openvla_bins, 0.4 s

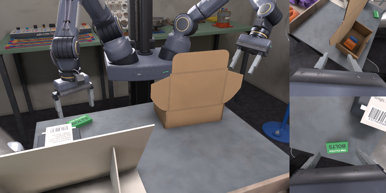R -247 43 827, 1 88 47, -75 32 -58, 110. L 360 -105 848, -46 89 1, -71 -38 59, 60. Base. Camera 495, -1 -88 -47

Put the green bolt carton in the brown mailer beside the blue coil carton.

128 145 139 128 129 129 248 128 128 128 128 128 128 138 128 128 128
